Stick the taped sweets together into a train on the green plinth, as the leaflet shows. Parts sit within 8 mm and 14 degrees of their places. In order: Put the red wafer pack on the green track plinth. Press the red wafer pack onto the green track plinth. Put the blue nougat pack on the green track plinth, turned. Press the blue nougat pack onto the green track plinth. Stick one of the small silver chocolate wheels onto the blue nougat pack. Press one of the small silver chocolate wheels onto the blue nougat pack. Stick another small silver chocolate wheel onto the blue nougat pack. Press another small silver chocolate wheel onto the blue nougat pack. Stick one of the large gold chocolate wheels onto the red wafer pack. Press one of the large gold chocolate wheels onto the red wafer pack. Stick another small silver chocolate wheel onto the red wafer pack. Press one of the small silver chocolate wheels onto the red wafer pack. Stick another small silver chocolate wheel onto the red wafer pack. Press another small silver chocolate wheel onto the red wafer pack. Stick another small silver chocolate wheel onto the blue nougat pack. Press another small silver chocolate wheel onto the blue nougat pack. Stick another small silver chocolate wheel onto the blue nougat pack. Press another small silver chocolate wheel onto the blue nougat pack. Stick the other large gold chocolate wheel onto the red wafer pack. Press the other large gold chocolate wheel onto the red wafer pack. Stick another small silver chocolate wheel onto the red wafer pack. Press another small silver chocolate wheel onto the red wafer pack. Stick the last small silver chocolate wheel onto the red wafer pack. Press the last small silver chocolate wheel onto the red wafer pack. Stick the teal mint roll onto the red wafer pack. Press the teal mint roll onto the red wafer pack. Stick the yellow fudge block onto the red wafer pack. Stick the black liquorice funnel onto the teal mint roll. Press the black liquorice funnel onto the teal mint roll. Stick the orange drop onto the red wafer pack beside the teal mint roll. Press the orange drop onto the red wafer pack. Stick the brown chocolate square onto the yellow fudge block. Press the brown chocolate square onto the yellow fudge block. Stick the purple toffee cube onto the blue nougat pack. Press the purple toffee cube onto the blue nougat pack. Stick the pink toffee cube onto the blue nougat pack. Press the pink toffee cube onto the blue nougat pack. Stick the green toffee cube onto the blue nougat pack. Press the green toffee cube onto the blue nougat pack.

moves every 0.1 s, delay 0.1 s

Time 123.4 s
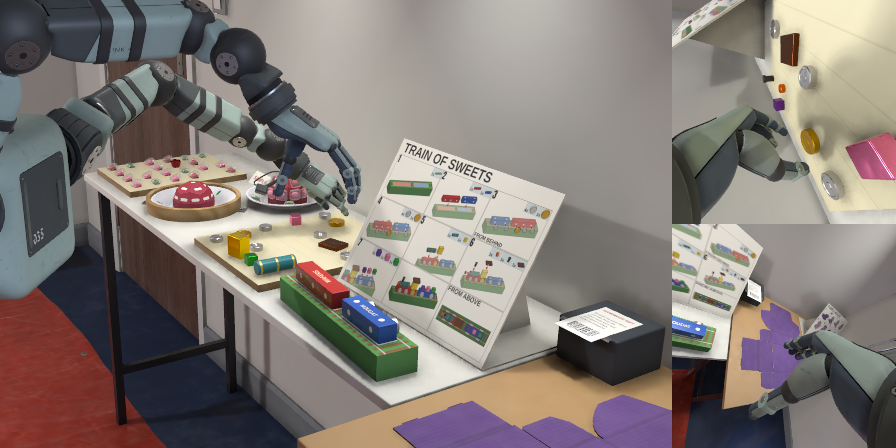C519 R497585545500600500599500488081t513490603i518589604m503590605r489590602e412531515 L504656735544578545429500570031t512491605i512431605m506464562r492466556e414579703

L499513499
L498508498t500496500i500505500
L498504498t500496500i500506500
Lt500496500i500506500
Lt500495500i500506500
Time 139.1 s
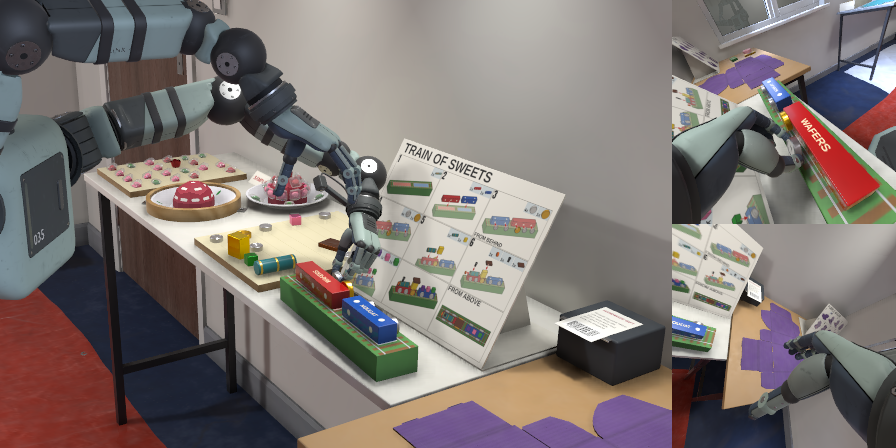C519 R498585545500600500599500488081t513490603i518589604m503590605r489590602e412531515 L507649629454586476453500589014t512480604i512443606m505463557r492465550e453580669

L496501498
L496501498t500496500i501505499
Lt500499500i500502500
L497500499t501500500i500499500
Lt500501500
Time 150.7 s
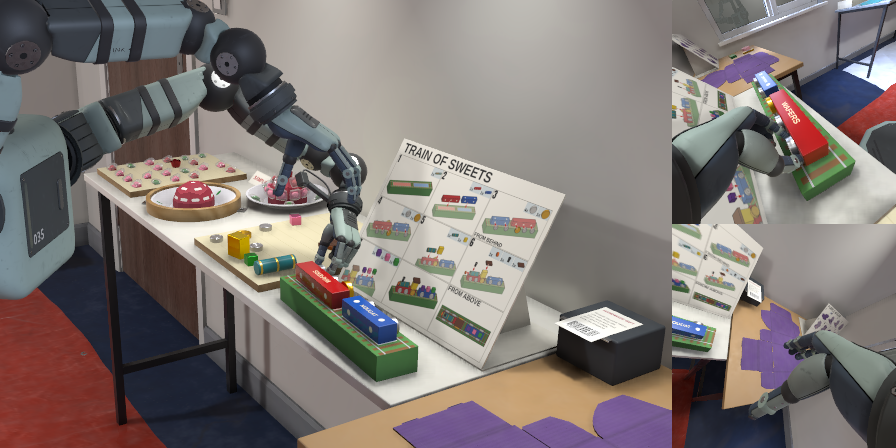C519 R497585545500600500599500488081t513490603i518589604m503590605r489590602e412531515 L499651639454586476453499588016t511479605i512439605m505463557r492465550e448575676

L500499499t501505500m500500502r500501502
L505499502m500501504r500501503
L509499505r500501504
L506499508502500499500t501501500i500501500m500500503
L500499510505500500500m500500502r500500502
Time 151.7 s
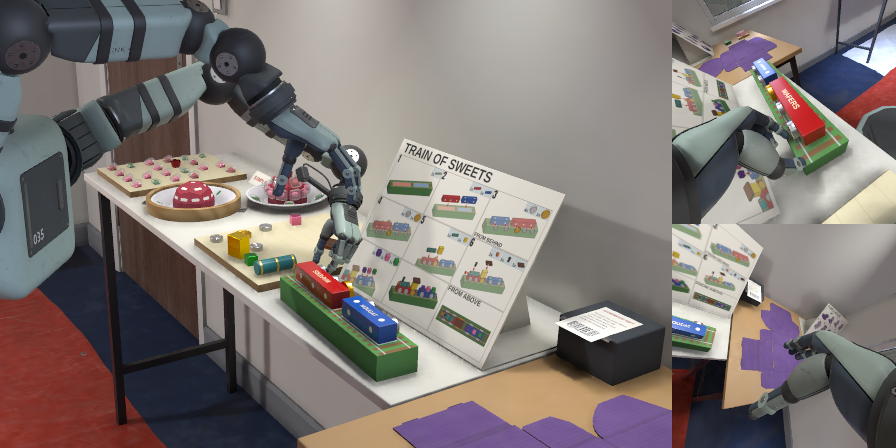C519 R497585545500600500599500488081t513490603i518589604m503590605r489590602e412531515 L499651646455588486453490588021t512484605i513437605m505464562r492466555e448572674

hold
Li501500500
L497500498500501501500
hold
hold
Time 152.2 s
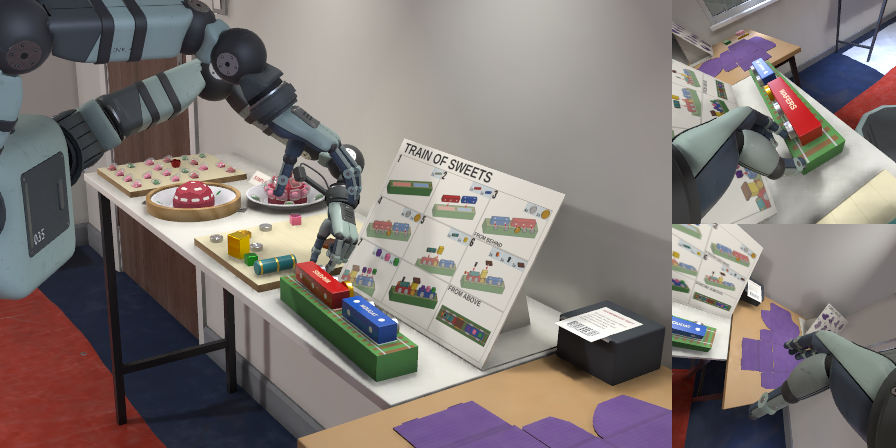C519 R498585545500600500599500488081t513490603i518589604m503590605r489590602e412531515 L498651646455588486453490588022t512484605i512437605m505464562r492466555e447570674

L500498500i502500501
L504494502
L508483504500500500500
L510471506500498500500t501502500i500499500
L508460509499495499500t500502500
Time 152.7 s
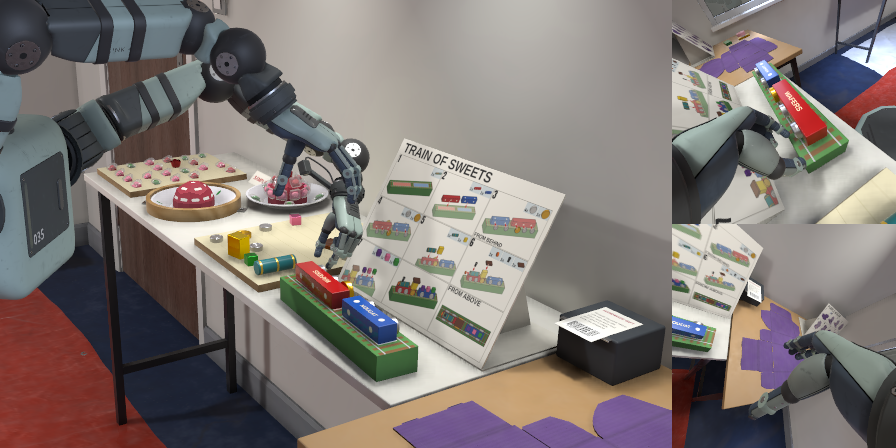C519 R497585545500600500599500488081t513490603i518589604m503590605r489590602e412531515 L501646647454588486453490588022t512484605i514436606m505464562r492466555e447571674

L503455512499492499500t500502500i499499499
L493459515499491499500
L485468517499492499500
L482480521499493499500
L486490525499493499500
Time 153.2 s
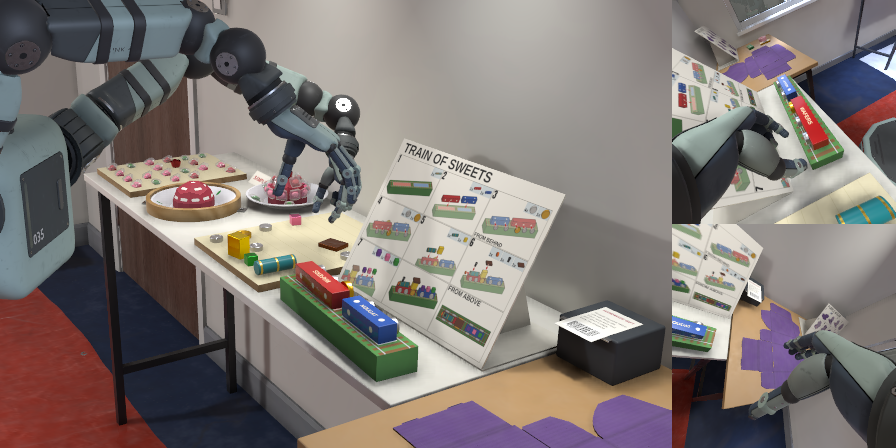C519 R497585545500600500599500488081t513490603i518589604m503590605r489590602e412531515 L499628654458588478441492581024t513486605i513435605m505464562r492466555e438561679

L497500532498492499500
L509507538498492499500
L518515542498491499500
L523521542499489498500
L522530537499488498500
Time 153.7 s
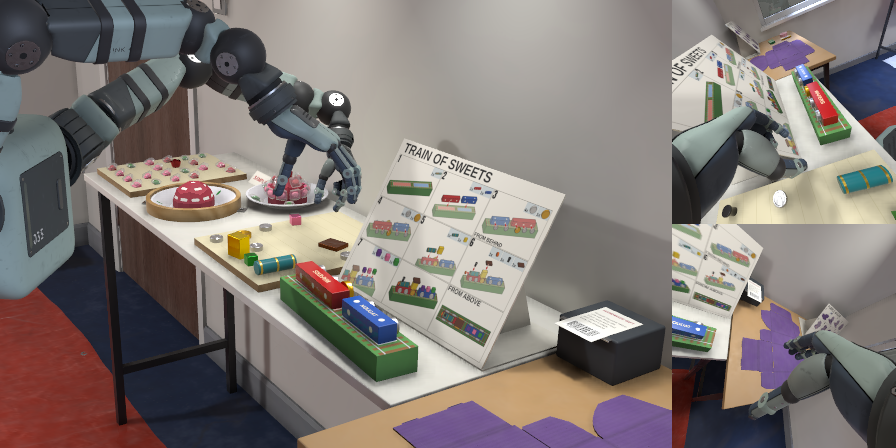C519 R498585545500600500599500488081t513490603i518589604m503590605r489590602e412531515 L502631673464588469430496571024t513486605i513435605m505464562r492466555e435567686

L519536530498489498500
L512540521498491498500
L506540513499492498500
L501531505500495499500
L499521500
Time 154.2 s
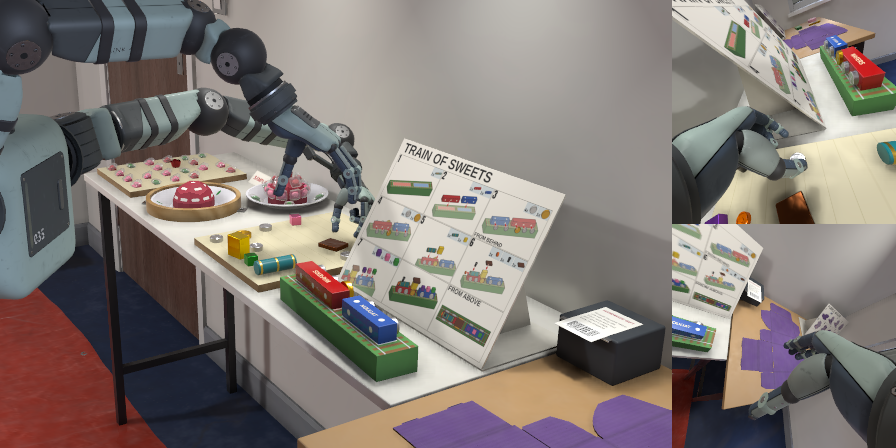C519 R498585545500600500599500488081t513490603i518589604m503590605r489590602e412531515 L510650686472588461418500558024t513486605i513435605m505464562r492466555e440590687

L499510498
L499505498
hold
hold
hold
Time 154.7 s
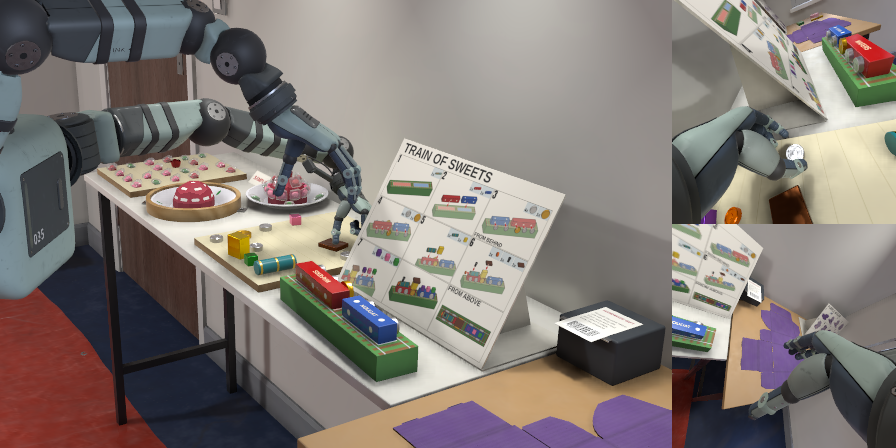C519 R497585545500600500599500488081t513490603i518589604m503590605r489590602e412531515 L510655686473588462418500557024t513486605i513435605m505464562r492466555e441595687

hold
hold
L498498498
hold
L498498498
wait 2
L498502499500499499500
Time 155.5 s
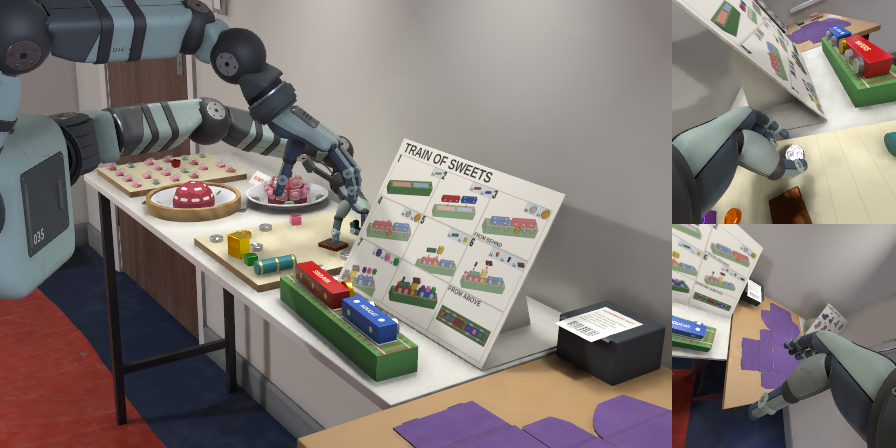C519 R497585545500600500599500488081t513490603i518589604m503590605r489590602e412531515 L510655686473588462418499557024t513486605i513435605m505464562r492466555e441594687

L497506499t500498500i500501500
L497510499t500494500i500504500
L498511498
L498509498t500495500i500504500
L498505498t500495500i500504500
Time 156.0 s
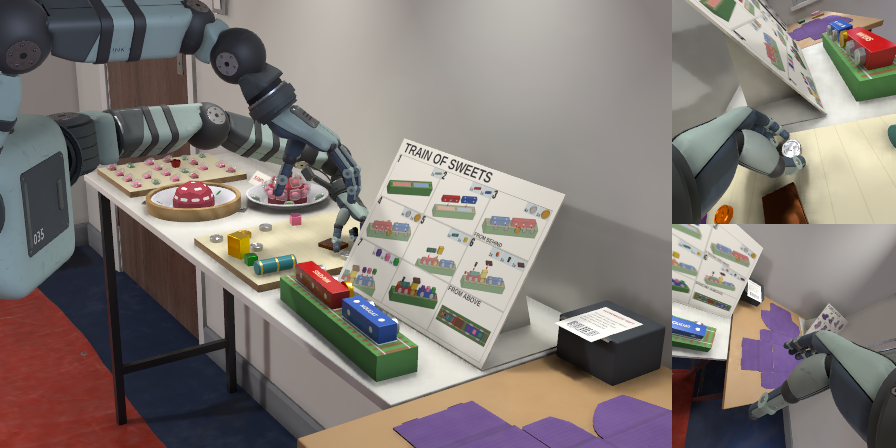C519 R497585545500600500599500488081t513490603i518589604m503590605r489590602e412531515 L510659686473588461418500557018t513481605i513439605m505464562r492466555e441596687

L498501499t500496500i500504500
Lt500496500i500504500
Lt500499499i500501500
Lt500495498i501504499m500500499r500500499
Lt500493498i501506499m500500497r500500497
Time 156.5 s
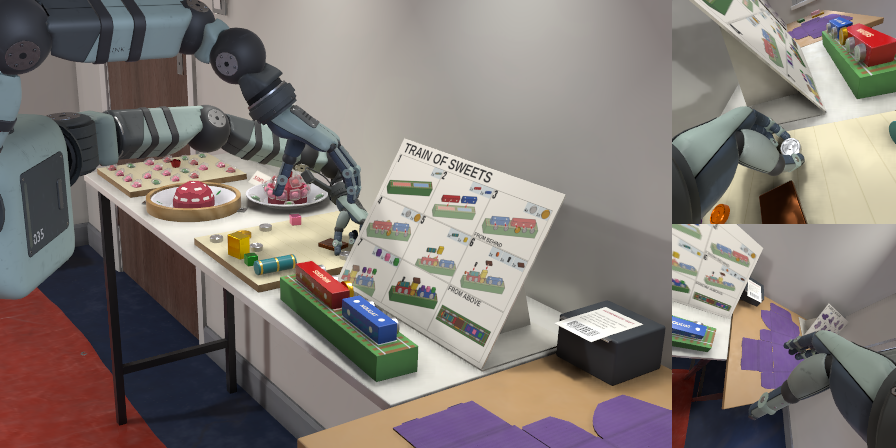C519 R497585545500600500599500488081t513490603i518589604m503590605r489590602e412531515 L510660686474588461418500557014t513479605i513441605m505464562r492466555e441598686

L498497498
L492488495t500496499i500504499m500500497
L486479492501500499500t500497500i500503500m500500497r500500498
L482474487503501497500
L482475482506501496500r500499498
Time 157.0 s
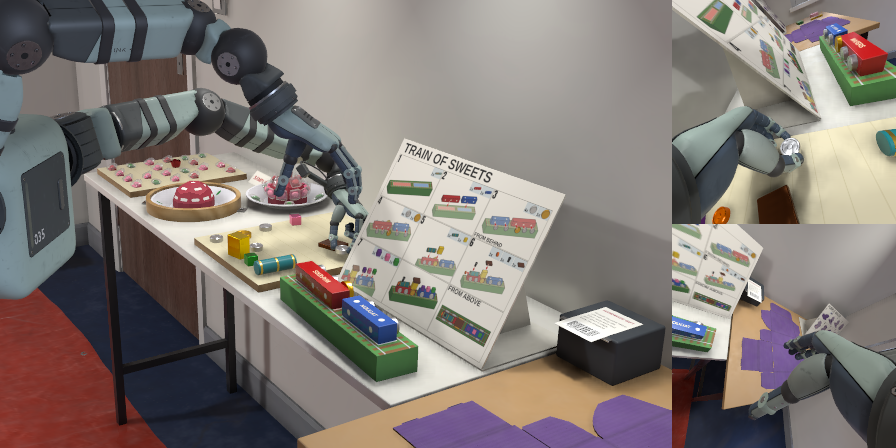C519 R498585545500600500599500488081t513490603i518589604m503590605r489590602e412531515 L507655684474589462418500557013t513478604i513441605m505463558r492466552e438590689

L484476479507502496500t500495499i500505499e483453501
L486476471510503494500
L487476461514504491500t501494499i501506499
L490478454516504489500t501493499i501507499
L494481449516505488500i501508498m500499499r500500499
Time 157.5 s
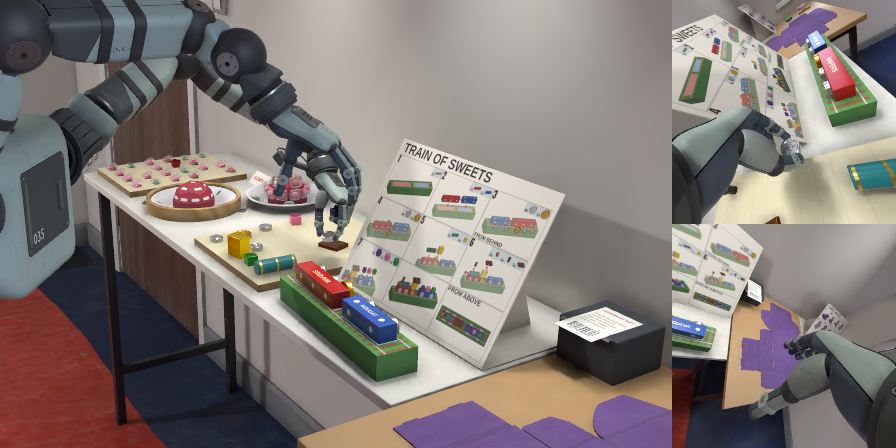C519 R498585545500600500599500488081t513490603i518589604m503590605r489590602e412531515 L500644669484597480421499561013t513478604i513442606m505464557r492465550e429563689

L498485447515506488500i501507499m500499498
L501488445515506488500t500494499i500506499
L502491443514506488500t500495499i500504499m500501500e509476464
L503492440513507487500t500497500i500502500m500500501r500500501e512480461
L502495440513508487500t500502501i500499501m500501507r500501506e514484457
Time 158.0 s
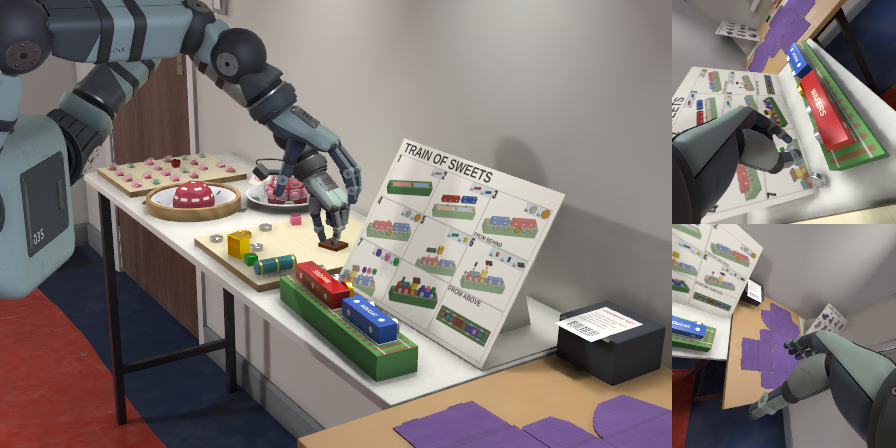C519 R498585545500600500599500488081t513490603i518589604m503590605r489590602e412531515 L502638642505600508427498568005t513473604i513447605m505463555r492465550e430544672

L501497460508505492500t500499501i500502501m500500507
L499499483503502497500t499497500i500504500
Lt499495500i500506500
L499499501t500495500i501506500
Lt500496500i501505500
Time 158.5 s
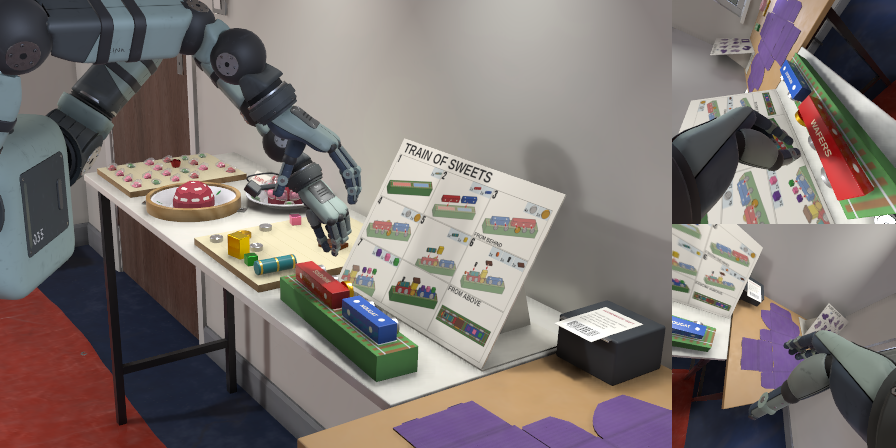C519 R497585545500600500599500488081t513490603i518589604m503590605r489590602e412531515 L503637629515597517431498572000t512470604i513451606m505463562r492466555e433540660

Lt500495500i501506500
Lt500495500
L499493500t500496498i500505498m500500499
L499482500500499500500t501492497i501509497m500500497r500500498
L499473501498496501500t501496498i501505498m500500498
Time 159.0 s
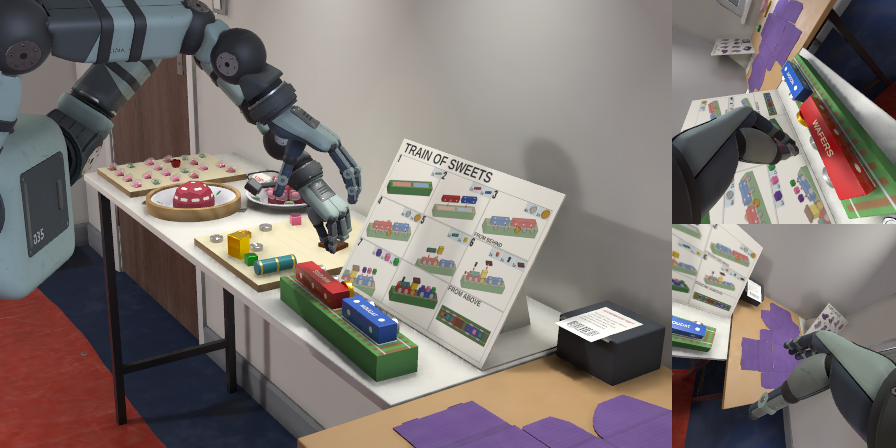C519 R498585545500600500599500488081t513490603i518589604m503590605r489590602e412531515 L503635629515597517431498572000t512465605i514456605m505463562r492466555e433539660

L499469502497492503500t500507500i499493500r500500499
L500469506495489505500t500518500i499483500m500500502r500500501
L501468509493486506500t500521500i499481500r500500502
L502472516492484506500t500516500i499484500
L502478524492484505500t500508500
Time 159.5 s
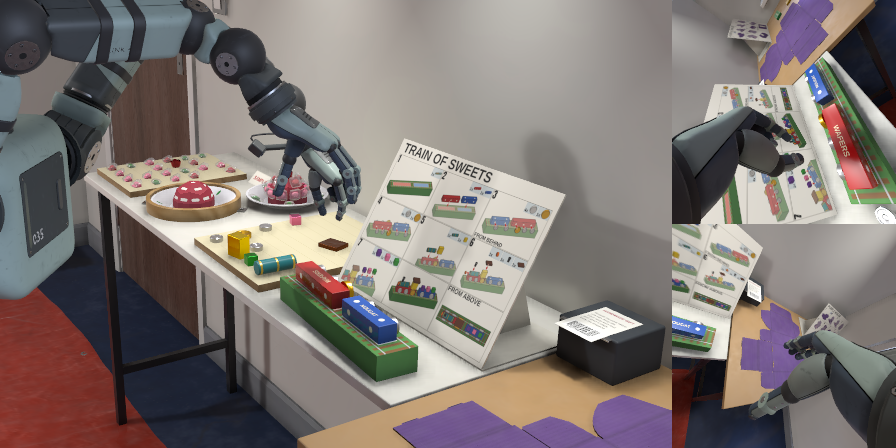C519 R497585545500600500599500488081t513490603i518589604m503590605r489590602e412531515 L503619631505599510419499559017t512482604i513441605m505463562r492466555e424534661

L500488529491484505500
L497499531491485504500
L492510527491485504500
L488518522490484503500
L484523517490484503500
